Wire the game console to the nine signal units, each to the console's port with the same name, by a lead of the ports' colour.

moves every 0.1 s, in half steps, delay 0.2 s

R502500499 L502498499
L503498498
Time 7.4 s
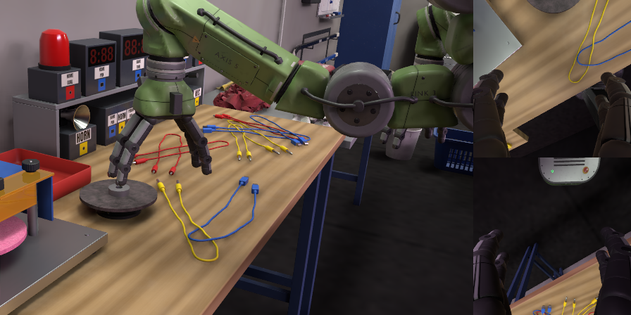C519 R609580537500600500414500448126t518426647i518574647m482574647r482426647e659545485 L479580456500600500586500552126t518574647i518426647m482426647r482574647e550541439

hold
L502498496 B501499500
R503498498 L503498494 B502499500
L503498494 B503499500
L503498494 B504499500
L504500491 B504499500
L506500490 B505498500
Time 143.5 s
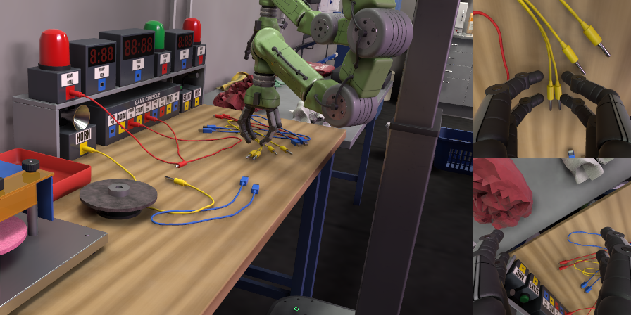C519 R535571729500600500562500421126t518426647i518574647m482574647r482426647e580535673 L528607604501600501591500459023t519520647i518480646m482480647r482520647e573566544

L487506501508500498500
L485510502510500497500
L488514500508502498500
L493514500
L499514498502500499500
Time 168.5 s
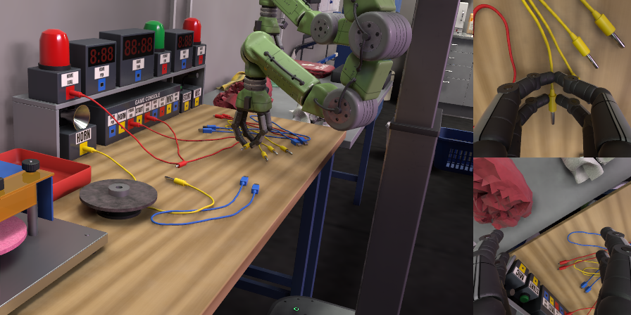C519 R535571729500600500562500421126t518426647i518574647m482574647r482426647e580535673 L520606603504600507586500448000t519508644i518497643m482490646r482512645e571567549

L421478524498570501500
L421486524499570503500
L421494524499570503500t500499500i500501500m500508497r500492498
Re500502500 L421498524499570503500t500503501i500496502m500504499r500496499e439464543
L423502523500570504500r500496499
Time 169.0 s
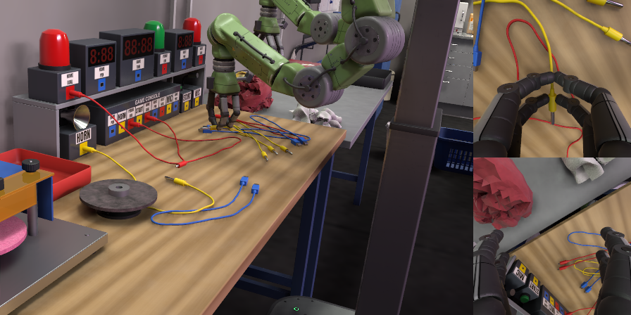C519 R535571729500600500562500421126t518426647i518574647m482574647r482426647e580535673 L499601611506600502538499408000t519508644i518496643m482489646r482512646e554559564

L423508523500570504500
L421514524500570504500t500496499i500505498m500510496r500489496
L422516525502568503500t500491496i500512494m500517492r500483492
L422522525502552503500t500491496i500512494m500518492r500482492
L422526525502534503500t500496498i500506497m500514494r500486495
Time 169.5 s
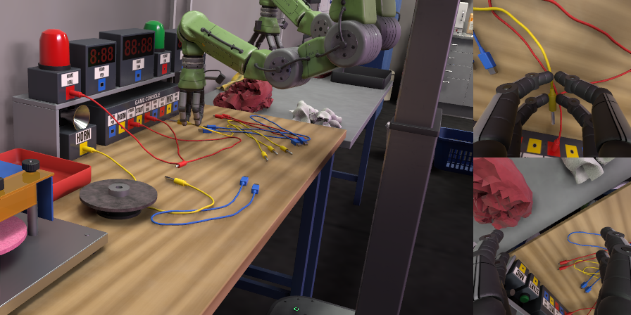C519 R535571730500600500562500421126t518426647i518574647m482574647r482426647e580535673 L475604618505600498470499405000t519508644i518496644m482489646r482512646e537552575

L440522520502518503500t500503501i500496501m500504498r500496499
L463518512
L484510505
Lt500499499i500501499m500507497r500493497
Lt500494497i500509496m500514494r500486494
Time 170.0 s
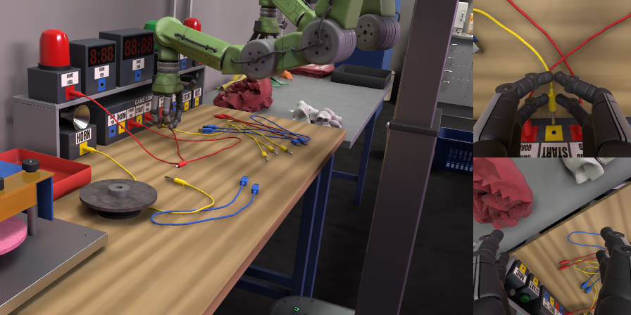C519 R535571730500600500562500421126t518426647i518574647m482574647r482426647e581535673 L463608623504600498459499409002t519510645i518493644m482488646r482513647e526550582

Lt500491496i500513494m500518492r500482492
Lt500492497i500512495
Lt500500501i500500501m500507497r500493497
Lt500503502i500496502m500504499r500497499
Lt500503501
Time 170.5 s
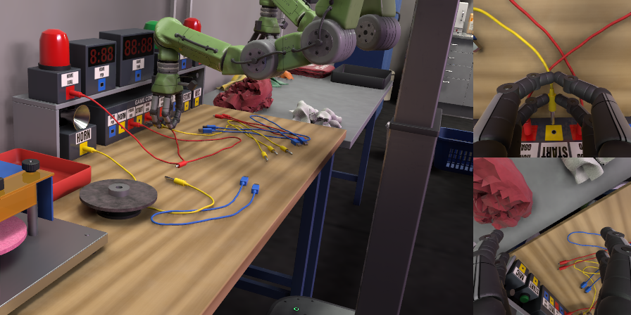C519 R535571729500600500562500421126t518426647i518574647m482574647r482426647e581535673 L463608623503600498459499409000t519508644i518496643m482489646r482512646e526550581

L499498498t500501500i500499500m500506498r500495498
L487498501t500495498i500507497m500513495r500488495
L478498502500502500500t500490496i500513494m500518492r500482492
L480500502t500491496i500512494
L486500504t500498499i500503499m500510496r500490496
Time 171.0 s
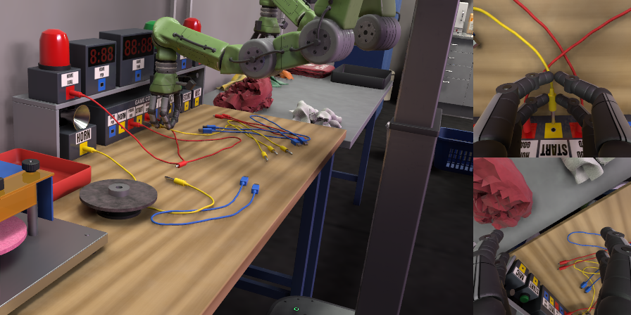C519 R535571729500600500562500421126t518426647i518574647m482574647r482426647e581535673 L460608623503600498459499409000t519508645i518496644m482490646r482512646e523549583

L489498504t500503501i500496502m500503499r500496499
L488498503502500503500
L491498501504500507500m500504498
L496498500505500509500t500497499i500504498m500509496r500491496
L497496499506500510500t500492496i500511494m500516492r500484492
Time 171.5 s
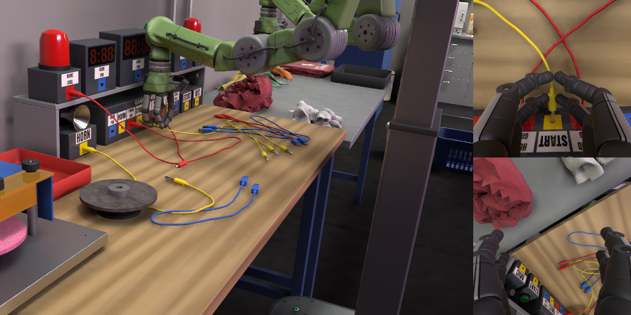C519 R535571730500600500562500421126t518426647i518574647m482574647r482426647e581535673 L456608624501600499459500409001t519510645i518493645m482489647r482512647e521548583

L497496499504500511500t500491496i500513494m500518492r500482492
Lt500491496i500512494m500518492r500482492
Lt500492497
Li500511495
hold
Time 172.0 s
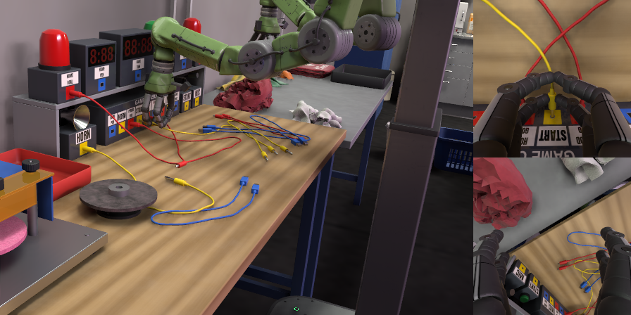C519 R535571729500600500562500421126t518426647i518574647m482574647r482426647e580535673 L456608625495600502459500409000t519507644i518496644m482490646r482511646e524551582

hold
Li500512494m500518492r500482492
L497498499
L490498503t500492496
L484498505
L480496505t500493497i500511495m500516493r500483493
L483502503t500497499i500504499m500508497r500492497
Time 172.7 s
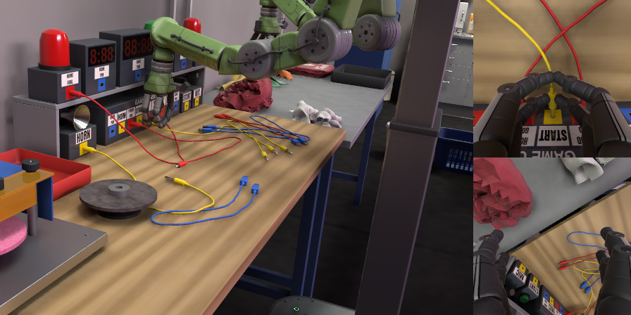C519 R535571729500600500562500421126t518426647i518574647m482574647r482426647e580535673 L454608625494600502459500409000t519507645i518496644m482492645r482509645e523550583

Li500505498r500491497
Lt500498499i500503498m500506497r500493497
Lt500502500i500498500m500501499r500498499
L501504497t500509501i500489502m500493501r500506501
L503504498t500511501i500486502m500489501r500510501
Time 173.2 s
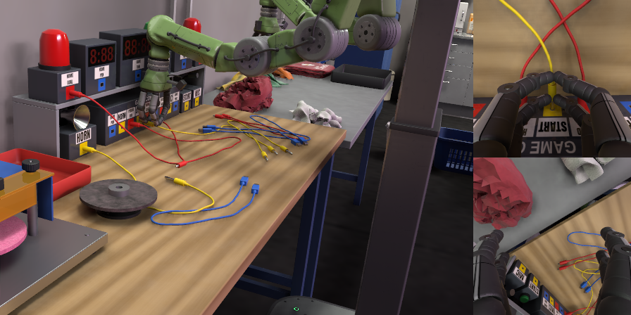C519 R535571729500600500562500421126t518426647i518574647m482574647r482426647e580535673 L452607626494600502459500409000t519508645i518495644m482492645r482509645e521549583

L505504497t500509501i500487502m500488502r500511502
Lm500490501r500509501
Lm500496501r500503501
Li500499500m500499500
Lm500501500r500499500
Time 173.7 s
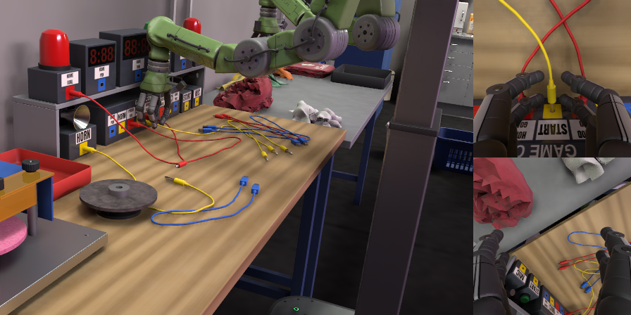C519 R535571730500600500562500421126t518426647i518574647m482574647r482426647e580535673 L453608626494600502459500409023t519519646i518481646m482479647r482520647e522549583

L507500496499498498500
L519502493499494494500
L529502490498492492500
L529502490500494496500
L524502490
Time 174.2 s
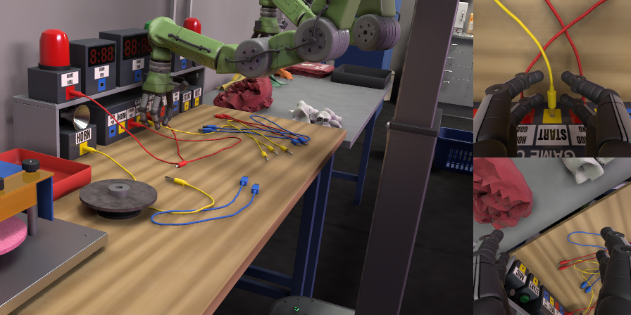C519 R535571730500600500562500421126t518426647i518574647m482574647r482426647e580535673 L456608625498600501462500407023t519519646i518481646m482480647r482520647e523550583

hold
hold
Li500501500m500501500r500498500
Lt500498500i500503499m500504499r500496499
L503498498t500500501i500501500m500501500r500499500
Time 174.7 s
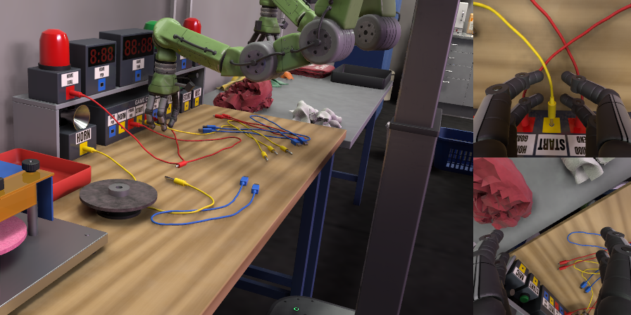C519 R535571729500600500562500421126t518426647i518574647m482574647r482426647e581535673 L459609624498600501463500407023t519519646i518481646m482480647r482519647e525551581

Lt500496500i500504500m500505500r500495500
Lt500495500
Lt500494500i500504500m500505500r500495500
L501500497t500495500i500504500m500505500r500495500
Lt500495500i500504500m500505500r500495500
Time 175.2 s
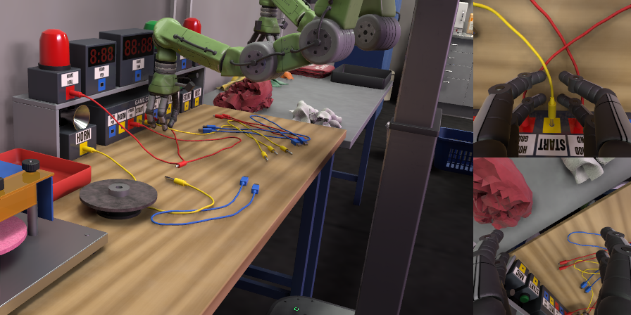C519 R535571729500600500562500421126t518426647i518574647m482574647r482426647e581535673 L460609624498600501463500407013t519514647i518485646m482485647r482514647e526551581

Lt500495500i500504500m500505500r500495500
Lt500495500i500505500m500505500r500495500
Lt500495500i500505500m500505500r500499500
Lt500495500i500505500m500500499
Lt500495500i500505500m500500499
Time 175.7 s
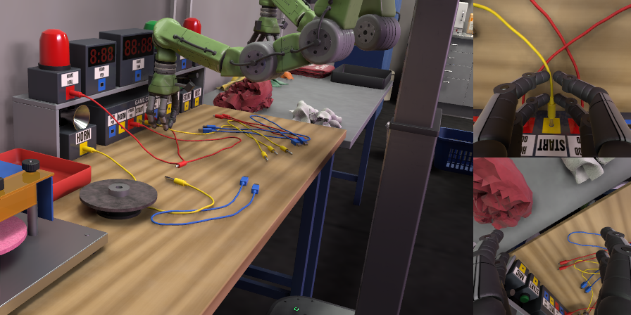C519 R535571729500600500562500421126t518426647i518574647m482574647r482426647e581535673 L459609624498600501463500407000t519507647i518490647m482490647r482510648e525551581

Lt500495500i500506500
Li500507499
Lt500496499i500508499
Lt500495498i500507497m500505499r500494498
Lt500493497i500509496m500507498r500492497
L496496500
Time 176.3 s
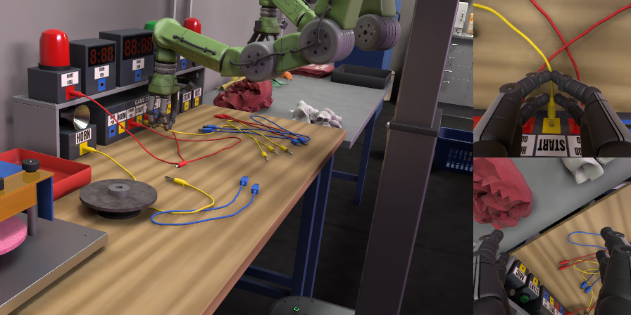C519 R535571729500600500562500421126t518426647i518574647m482574647r482426647e580535673 L459609624498600501463500407000t519504648i518493649m482490647r482510647e525551581

L489494502
L483494503r500492497
L478492506t500493497i500511495m500507497r500491497
L476492507t500492496i500512494m500508496r500490496
L476494507i500513494m500510496r500489496
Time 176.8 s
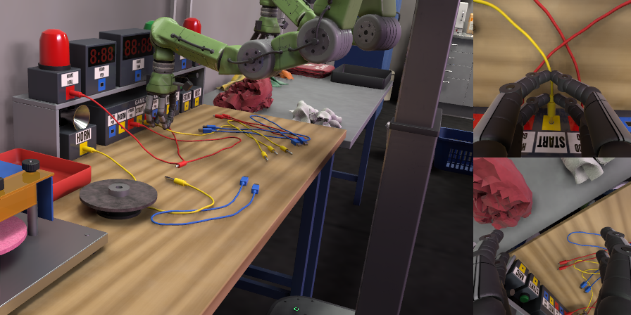C519 R535571729500600500562500421126t518426647i518574647m482574647r482426647e580535673 L457608625499600501463501407000t519503648i518492649m482490647r482509647e523550583

L474492506t500491496i500514494r500488495
L470490508i500515493m500511495
L468490509
Lt500491495
L486494504
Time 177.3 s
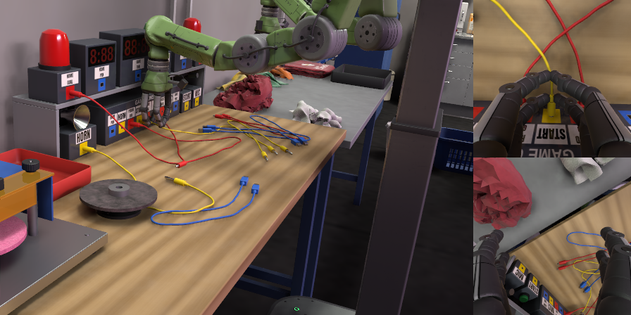C519 R536571729500600500562500421126t518426647i518574647m482574647r482426647e580535673 L454608626500600501463501407000t519503648i518492648m482491647r482509647e519547585

hold
Lr500487495
L494494501t500495497i500511495m500508497r500490496
L503498498t500505499i500501497m500499499r500500498
L505498497t500514499i500491498m500492500r500508499
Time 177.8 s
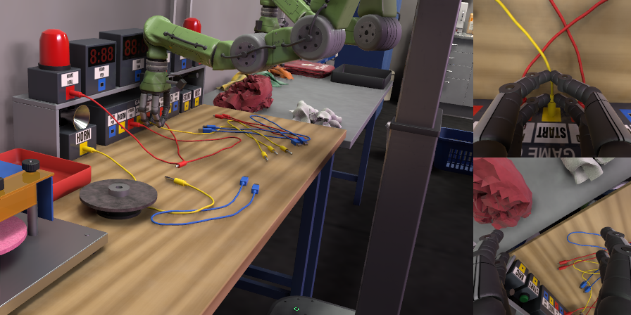C519 R535571729500600500562500421126t518426647i518574647m482574647r482426647e580535673 L454608626499600501463501407000t519503647i518492648m482491647r482510648e519548585

Lt500515500i500488499m500490500r500510499
Li500488500m500489500r500510500
L505498497i500493500m500494500r500506500
L505496497m500498500r500502500
L505494497
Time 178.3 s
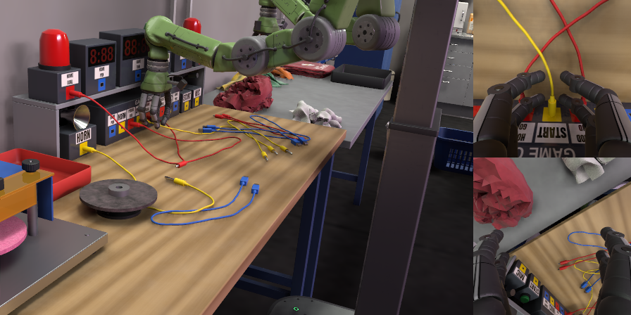C519 R535571730500600500562500421126t518426647i518574647m482574647r482426647e580535673 L454608626498600501463500407023t519519647i518480646m482480646r482520647e521549584

Lr500499500
L499502498
L497504499
hold
hold
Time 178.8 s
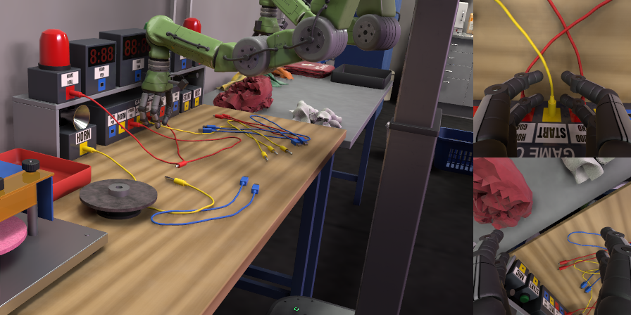C519 R535571729500600500562500421126t518426647i518574647m482574647r482426647e580535673 L454608626498600501463500407023t519519647i518480646m482480646r482520646e521549584

hold
L503496498
L507494496t500501499m500499500r500501500
L518484494t500502499i500499500r500502500
L530474492t500502500
L554464501499490498500r500501500
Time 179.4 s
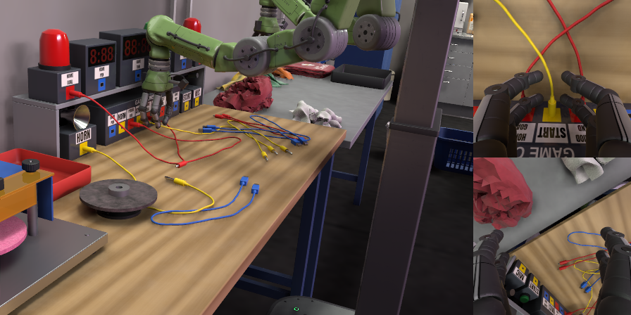C519 R535571730500600500562500421126t518426647i518574647m482574647r482426647e581535673 L456606625498600501463500407024t519520646i518480646m482480646r482520646e522549583

L580456513499478498500
L595462527499470498500
L601474540500464496500
L597490554500462496500
L594506561500464496500
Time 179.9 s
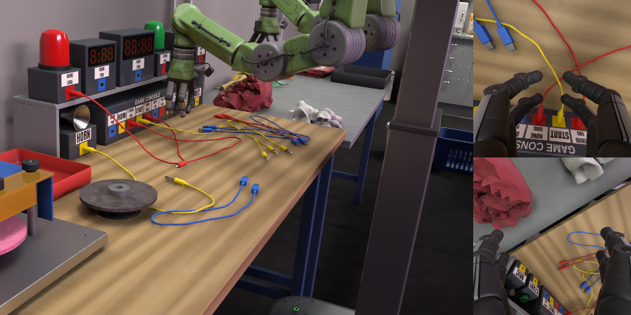C519 R535571729500600500562500421126t518426647i518574647m482574647r482426647e581535673 L479597632499600501487501401026t519521647i518479646m482479646r482521646e535551581

L584524559500466496500
L573540552500468496500
L550542538501478497500
L526538517
L509524504
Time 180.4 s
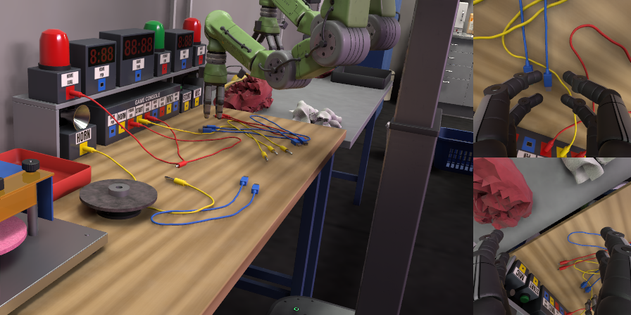C519 R535571730500600500562500421126t518426647i518574647m482574647r482426647e580535673 L497604645501600500512499401026t519521647i518479646m482479646r482521646e542557584

L502508499502500499500
hold
hold
L498504497
L495510496500498500500
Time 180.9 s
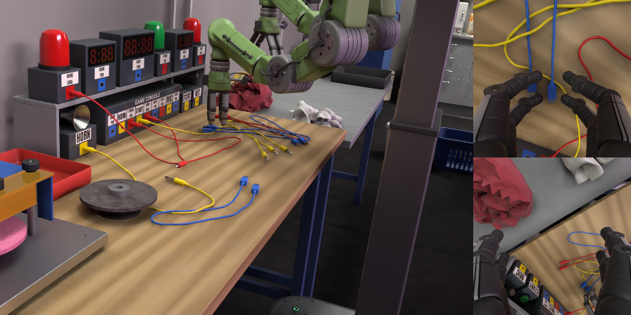C519 R535571729500600500562500421126t518426647i518574647m482574647r482426647e580535673 L498607646502600500513500401026t519521647i518479646m482479646r482521646e543558584

L492518495
L492522495500498500500t500497500i500502500m500502500r500498500
L495522496t500495500i500504500m500504500r500495500
L500522496t500495500m500504500
L501522497t500495500i500504500m500505500r500495500
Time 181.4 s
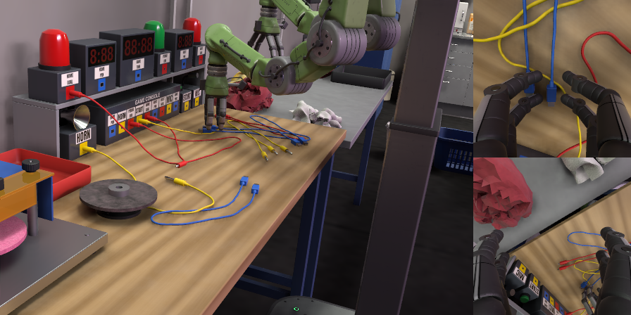C519 R535571730500600500562500421126t518426647i518574647m482574647r482426647e580535673 L496613645502600500514500401021t519518647i518481646m482481646r482519647e542560584

L501518497t500495500i500504500m500505500r500495500
L502514496i500504500m500504500r500500501
L501516497i500504500r500500501
Lt500498499i500503499m500503499r500496499
Lt500492496i500512495m500512495r500486495
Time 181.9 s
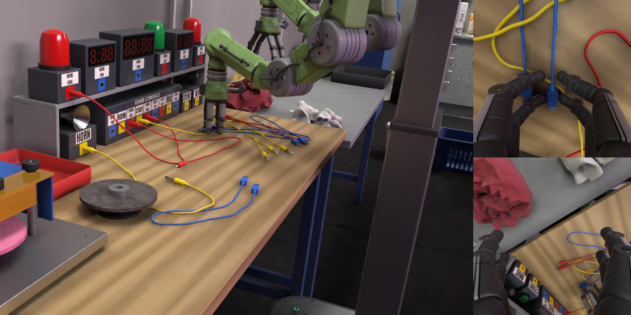C519 R535571729500600500562500421126t518426647i518574647m482574647r482426647e580535673 L496615645501600500515500401012t519512647i518484646m482486646r482519647e542560584

Lt500485493i500521490m500521490r500475490
Lt500485493i500523489m500521489r500473489
Lt500488494i500519491m500522489r500472489
Lt500486493i500521489m500524487r500471487
L502512499i500521489
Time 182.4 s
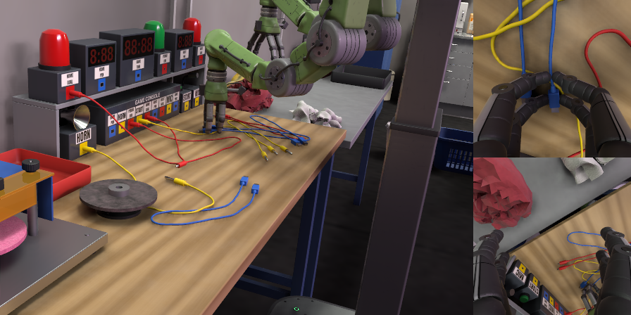C519 R535571729500600500562500421126t518426647i518574647m482574647r482426647e580535673 L496615645501600500515499401000t519506644i518491644m482490645r482517645e542560584

hold
hold
hold
L501492497
L497466495
L487430487503510501500m500525487
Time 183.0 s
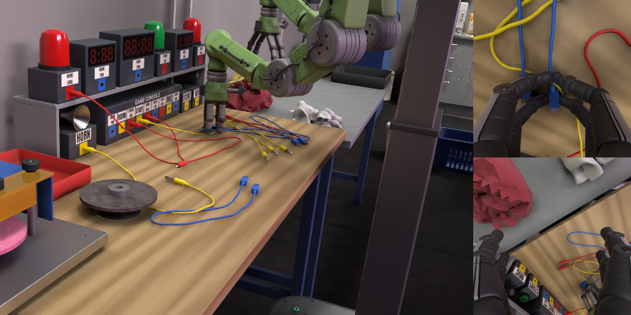C519 R535571729500600500562500421126t518426647i518574647m482574647r482426647e580535673 L496615645501600499515499401000t519506644i518492643m482490645r482516645e542560584

L479404473501522502500r500472487
L466398458501528502500t500486493m500526486
L453404449499532503500
L443418443499534503500
L434428439499534503500i500521489r500471486
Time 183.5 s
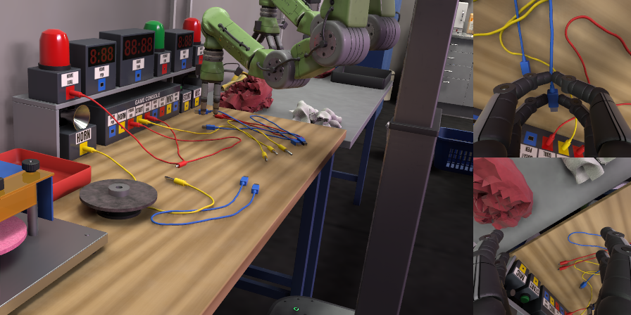C519 R535571730500600500562500421126t518426647i518574647m482574647r482426647e581535673 L490595639500600501499501400000t519505644i518493643m482489645r482515645e539551583

L424438438500532504500m500527486
L417446442500532504500
L411458452499526503500
L414470465499518503500
L433484481m500528485
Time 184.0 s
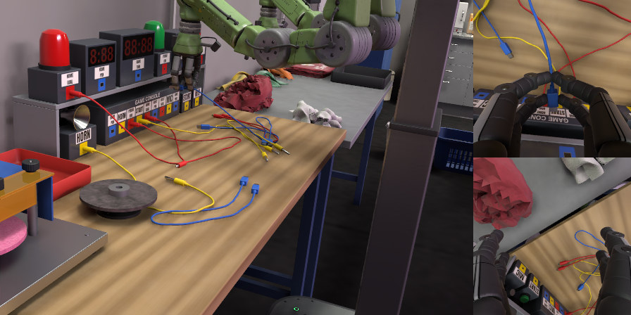C519 R535571729500600500562500421126t518426647i518574647m482574647r482426647e580535673 L467577623498600502467501406000t519505644i518493644m482489646r482514646e529539580

L456494496t500485492
L479498501
hold
hold
hold
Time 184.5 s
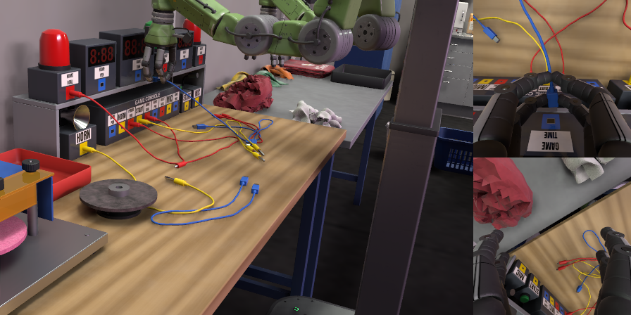C519 R535571730500600500562500421126t518426647i518574647m482574647r482426647e581535673 L456575621497600502463500407000t519505644i518493644m482489646r482514646e521536582

L502498499
hold
L497498499501504502500
L491498501501512506500
L489496502502514508500
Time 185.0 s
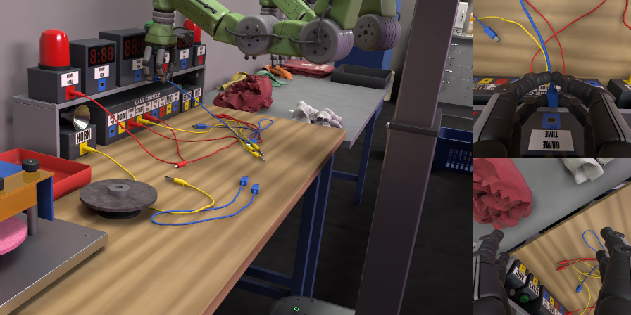C519 R535571729500600500562500421126t518426647i518574647m482574647r482426647e580535673 L456575621497600502463500407000t519505644i518493644m482489646r482514646e521536582

L489496502503512505500
L489498502
L489498502
L490500503
L490498503
